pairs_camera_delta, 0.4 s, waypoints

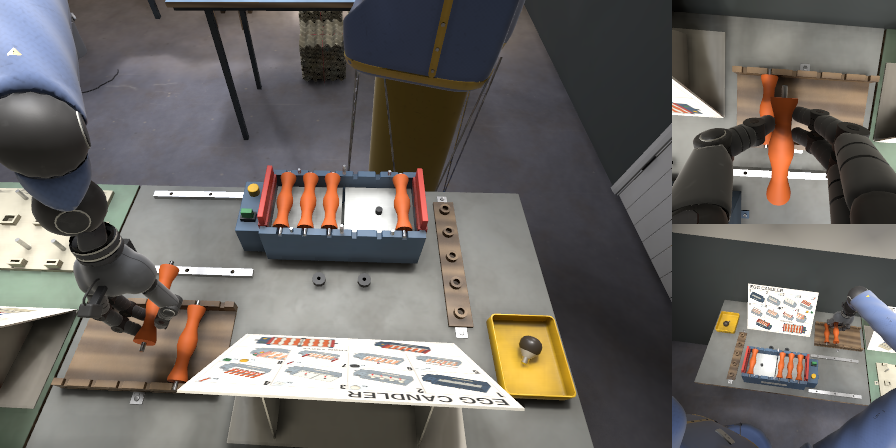R -328 167 637, 1 72 69, -100 -3 4, 19, tips 0 -22 176, 15 19 178, -15 20 178. Base. Camera 1570, -2 -56 -83

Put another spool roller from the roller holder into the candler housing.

position x=+66 y=-124 z=+31 rotation rx=+0.7 ry=+0.2 rz=-0.2 grip=-15 thumb thumb_x=+0 thumb_y=+27 thumb_z=-12 index index_x=+0 index_y=-21 index_z=-9 middle middle_x=+0 middle_y=-21 middle_z=-9
